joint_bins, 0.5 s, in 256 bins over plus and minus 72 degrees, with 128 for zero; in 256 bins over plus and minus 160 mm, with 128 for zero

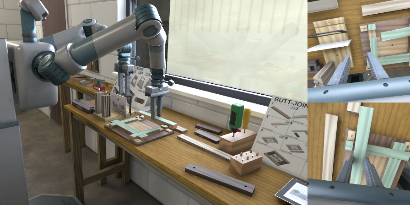R joints -45 137 21 113 -69 49 -49, 537 -374 88, 0 -1 -100, -100 -3 0, 32. L joints 114 -3 -106 95 -67 72 90, 495 -142 175, 1 -1 -100, -2 -100 1, 51. Torso joints 662. Base. Camera -312 -1273 529, 65 71 -28, 74 -67 4

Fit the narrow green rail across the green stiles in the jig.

114 130 142 129 116 130 147 44 133 152 127 142 129 132 118 101 128 128 128 128
